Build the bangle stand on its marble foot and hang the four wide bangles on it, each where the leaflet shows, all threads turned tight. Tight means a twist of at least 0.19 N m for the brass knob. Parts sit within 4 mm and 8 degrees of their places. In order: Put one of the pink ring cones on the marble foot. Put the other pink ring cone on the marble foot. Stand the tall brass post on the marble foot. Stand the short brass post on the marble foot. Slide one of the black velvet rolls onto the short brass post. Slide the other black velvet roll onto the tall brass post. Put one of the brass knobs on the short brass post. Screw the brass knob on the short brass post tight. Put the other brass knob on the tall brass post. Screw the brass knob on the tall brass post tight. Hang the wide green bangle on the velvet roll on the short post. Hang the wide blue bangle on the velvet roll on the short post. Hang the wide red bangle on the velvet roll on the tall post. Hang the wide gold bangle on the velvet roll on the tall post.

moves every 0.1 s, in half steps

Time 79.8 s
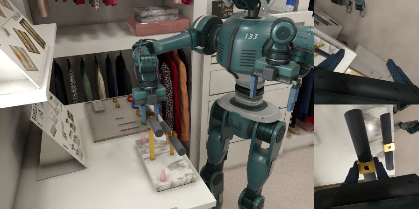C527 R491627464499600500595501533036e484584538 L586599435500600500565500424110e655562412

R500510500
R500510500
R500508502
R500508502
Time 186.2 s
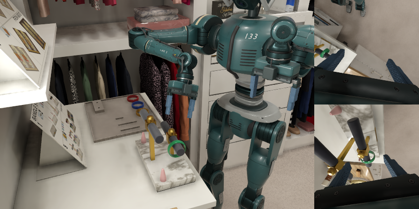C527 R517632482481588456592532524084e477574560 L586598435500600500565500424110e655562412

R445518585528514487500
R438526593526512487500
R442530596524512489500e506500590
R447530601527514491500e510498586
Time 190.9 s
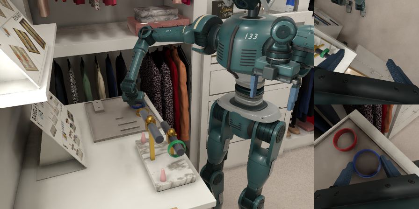C527 R467675590511579560598500482069e486583608 L586598435500600500565500424110e655562412

R500492500
R500482500
R500466500
R500454500
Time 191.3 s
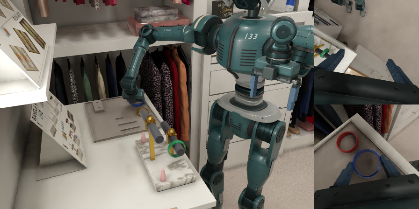C527 R467670590511579560598500482069e487582610 L586598435500600500565500424110e655562412

R503446493497500496500
R505446485493502495500
R513458471486502492500
R518472456479502488500
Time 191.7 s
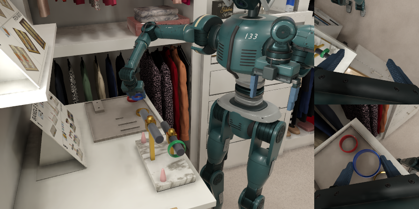C527 R469660585515583554598494482069e490579615 L586598435500600500565500424110e655562412

R524484443475502484500
R528494434468504481500
R529498427466504480500
R529498427464504482500e497494494
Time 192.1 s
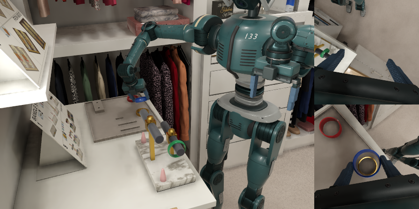C527 R475658571528590533596477483069e490578614 L586598435500600500565500424110e655562412

R529496427465502484500
R529496427463502485500
R529496427463502485500
R529496427463504485500
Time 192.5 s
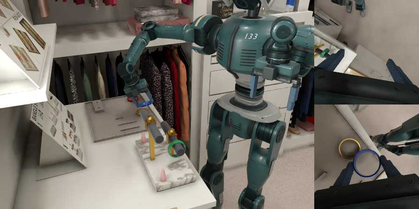C527 R482657556539592508592462490069e489578614 L586598435500600500565500424110e655562412

R529494427463504486500
R527494428463502488500
R527494428463502488500
R527492428461504489500
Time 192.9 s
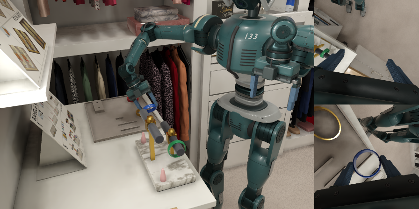C527 R488656540547587483588452500069e489579613 L586598435500600500565500424110e655562412

R527492428461504489500
R527490428462504491500e494502491
R527490428462506491500
R525490428460506493500
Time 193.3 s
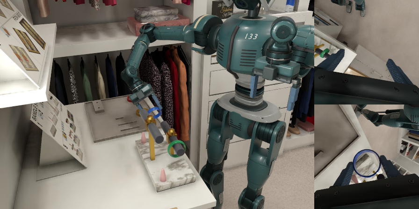C527 R494654525552575458584448511069e488580611 L586598435500600500565500424110e655562412

R526490430460506493500
R526490430462506495500
R524490431466504494500
R523490435471504495500
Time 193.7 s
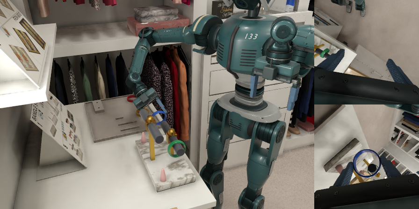C527 R499652510553559439583448522069e486584608 L586598435500600500565500424110e655562412

R518494446477504498500
R516496456486504499500
R511498470
R505500483
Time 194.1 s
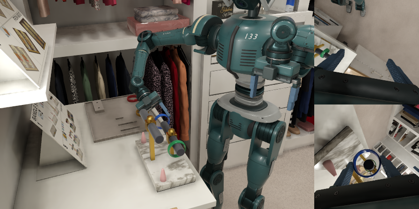C527 R502651501552553433583450525069e485588604 L586598435500600500565500424110e655562412

R501500492
hold
hold
hold
R503500495
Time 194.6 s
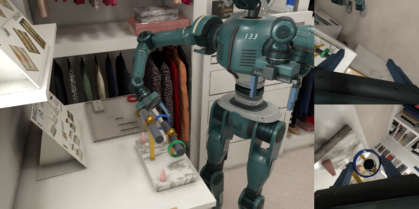C527 R502651501552553433583450525069e485588603 L586598435500600500565500424110e655562412

R504500489
R508500476e490498477
R510500464
R514500455
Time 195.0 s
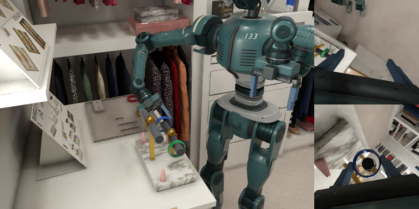C527 R504651495552553433583449525069e483589599 L586598435500600500565500424110e655562412

R514502453
R512504457
R510506464
R508510476
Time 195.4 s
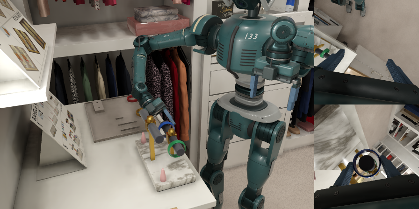C527 R506652486552553433583449525069e481591591 L586598435500600500565500424110e655562412

R504512487
R501510496
R500506500
hold
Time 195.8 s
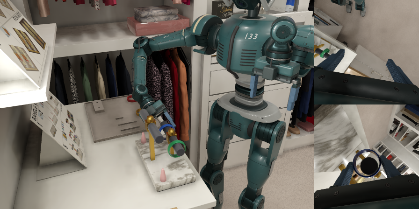C527 R507654485552553433583449525069e480592589 L586598435500600500565500424110e655562412

hold
hold
R500500500500500500513
hold
hold
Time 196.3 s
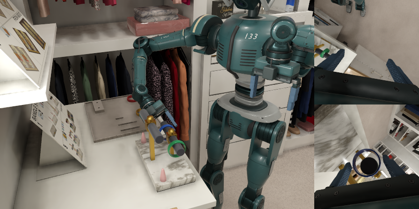C527 R507654485552553433583449525082e480592589 L586598435500600500565500424110e655562412

hold
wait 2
R495496507
R488488514
R480476526
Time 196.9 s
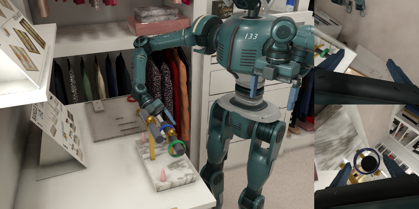C527 R505652487552553433583450525082e481592591 L586598435500600500565500424110e655562412

R474468535500500500505e507474535
R468464545502500500500e507468539
R465466551504498499500
R466478559512496500500
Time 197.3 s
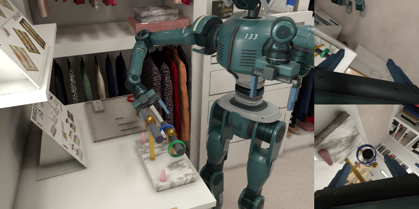C527 R498645497553554435583449524087e482586599 L586598435500600500565500424110e655562412

R472490566520494498500
R475504574528492499500
R476514578535490500500
R474518580539490501500
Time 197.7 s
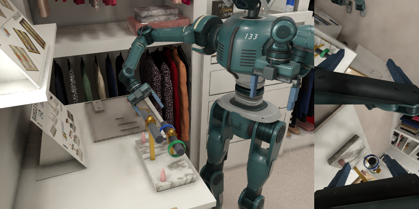C527 R493646513556567451581444517087e484582605 L586598435500600500565500424110e655562412

R475520584539492501500
R475520584539492501500e503482508
R475518584539492503500
R475516584540492505500
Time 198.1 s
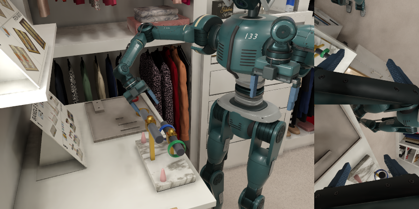C527 R487650531557578474582442505087e485579607 L586598435500600500565500424110e655562412

R473518584540492505500
R473518586540492505500
R473516584540492507500
R473514584540492509500
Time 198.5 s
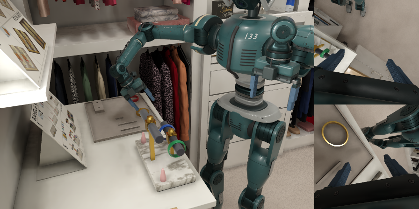C527 R481654549554584501584446494087e486578608 L586598435500600500565500424110e655562412

R473514584538494509500
R473514584538494509500e500492500
R471514585539492511500
R470512583537492514500
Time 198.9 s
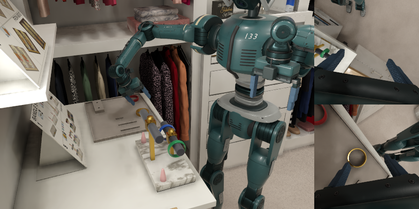C527 R475657567547584527588456484087e486577608 L586598435500600500565500424110e655562412

R471514585537494514500
R471512585537494514500
R471512585537492515500
R470510583535492516500
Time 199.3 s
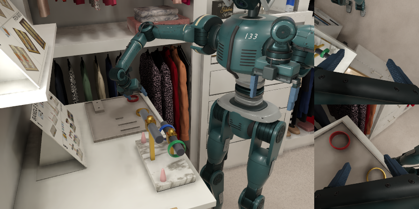C527 R469659585536578551593471478087e486578609 L586598435500600500565500424110e655562412

R470510583535492516500e500500498
R470510583536492518500
R470508579534490518500
R473508576532490517500
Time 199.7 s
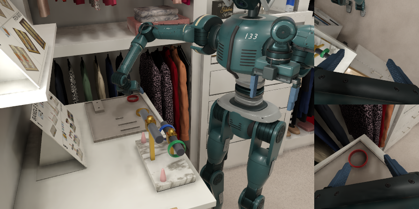C527 R463661602523567571597489479087e487578609 L586598435500600500565500424110e655562412

R474506568527492515500
R480504548521494512500
R489502528514496508500
R495502515
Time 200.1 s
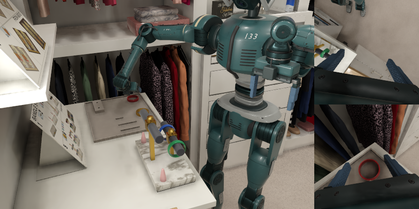C527 R459662612516558580598499481087e487580609 L586598435500600500565500424110e655562412

hold
R500500500
hold
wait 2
R500508500
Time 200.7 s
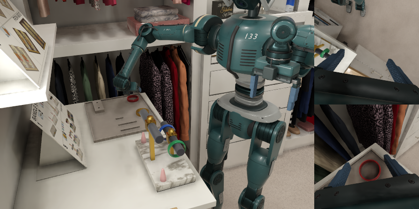C527 R459662612516558580598499481087e487580609 L586598435500600500565500424110e655562412

R500518500500500502500
R500530500e496520491
R500540500e496528487
R500544500e495526485
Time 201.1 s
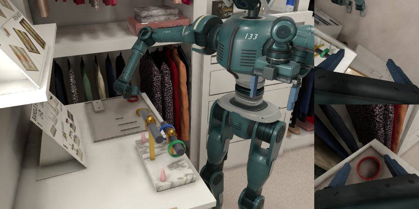C527 R459669612515558580598500481087e486584607 L586598435500600500565500424110e655562412

R500538498
R502528498
R502518500
hold
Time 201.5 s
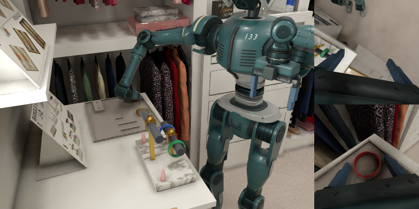C527 R459675612515558580598500481087e485587604 L586598435500600500565500424110e655562412

hold
R500500500500500500460
R500500500500500500460
R500500500500500500460
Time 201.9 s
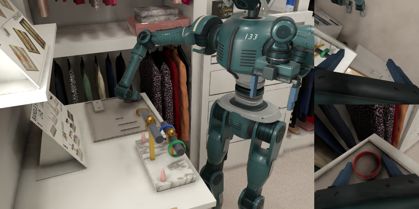C527 R459675612515558580598500481070e485587604 L586598435500600500565500424110e655562412

R500500500500500500460
R500500500500500500490
R500500500500500500490
R500500500500500500490
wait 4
R500490500
R500478500
